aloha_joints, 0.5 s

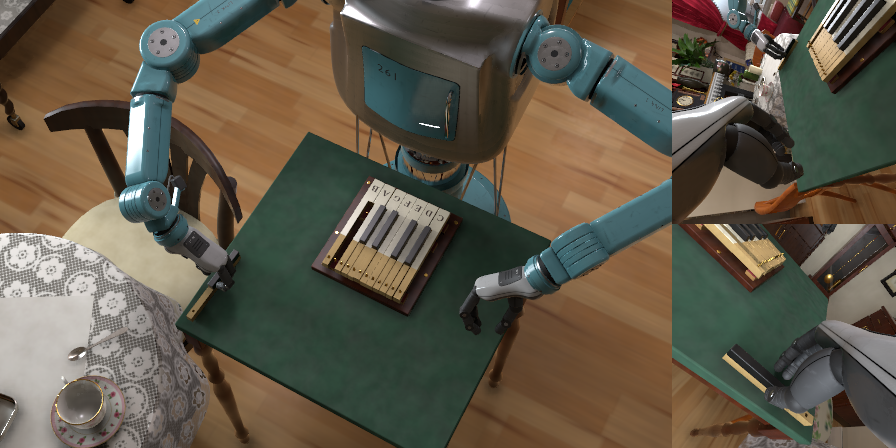R joints 87 34 -96 61 124 -58 -76, 581 -181 839, 3 0 -100, 5 100 1, 22, tips 15 28 124, 21 65 125, 4 65 125. L joints 61 84 -57 118 96 -43 -51, 480 324 953, 40 8 -91, -33 94 -6, 22, tips 15 -28 125, 21 -65 126, 4 -66 125. Torso joints 271. Base. Camera 1110 453 2406, -41 -27 -87, -49 87 -4
[1.069, 1.459, -1.000, 2.051, 1.678, -0.743, -0.889, 0.23, 0.015, -0.028, 0.125, 0.021, -0.065, 0.126, 0.004, -0.066, 0.125, 1.517, 0.595, -1.670, 1.060, 2.171, -1.017, -1.323, 0.23, 0.015, 0.028, 0.124, 0.021, 0.065, 0.125, 0.004, 0.065, 0.125, 0.271, 0.000, 0.000, 0.000]

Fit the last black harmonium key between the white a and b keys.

[1.069, 1.459, -1.000, 2.051, 1.679, -0.742, -0.891, 0.23, 0.015, -0.028, 0.125, 0.021, -0.065, 0.126, 0.004, -0.066, 0.125, 1.500, 0.561, -1.666, 0.996, 2.177, -1.047, -1.341, 0.23, 0.015, 0.028, 0.124, 0.021, 0.065, 0.125, 0.004, 0.065, 0.125, 0.271, 0.000, 0.000, 0.000]
